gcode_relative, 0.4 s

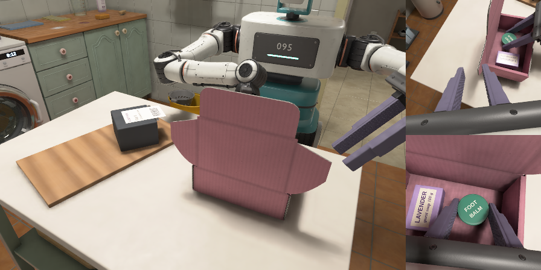R 588 -26 22, 58 2 -82, 3 -100 0, 57. L 649 192 202, 25 -59 -77, -92 -40 0, 35. Base. Camera 1088 117 469, -78 -33 -53, -40 92 2

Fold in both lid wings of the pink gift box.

T1 G91 G1 X-0.7 Y-0.1 Z4.4 A0.0 B0.0 C0.0 S68.5
